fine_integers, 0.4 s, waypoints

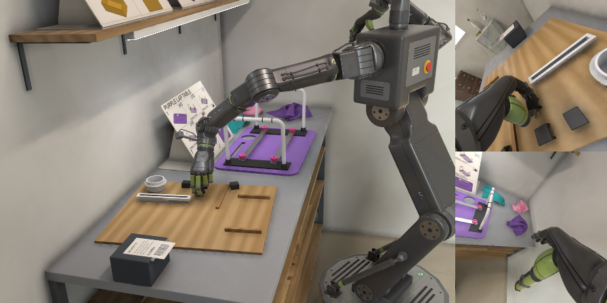R 353 -344 411, -1 0 -100, 100 -1 -1, 96, tips 15 -12 123, 21 106 124, 4 106 125, -13 107 122, -28 104 102. L 393 615 28, 0 0 -100, 56 -83 0, 20, tips 15 -31 123, 23 -65 125, 5 -66 124, -10 -40 63, -21 -39 56. Base. Camera -748 1549 742, 68 -64 -36, -70 -71 -5
35305,-34371,41062,-22248,-22112,104,9600,1497,-1207,12305,2109,10567,12423,397,10634,12532,-1252,10671,12162,-2813,10437,10222,39319,61489,2814,30031,9131,64,1967,1538,-3093,12336,2329,-6546,12522,545,-6574,12438,-958,-3987,6250,-2068,-3899,5630,0,0,0

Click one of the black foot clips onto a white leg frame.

35295,-34375,41065,-22248,-22112,91,9600,1492,-1200,12307,2113,10562,12425,393,10631,12533,-1256,10666,12164,-2816,10434,10224,39339,61438,3243,30033,9130,67,467,2030,-6696,10603,2078,-4337,11723,535,-4690,11640,-950,-4027,5823,-2012,-3900,5312,-4,2,1
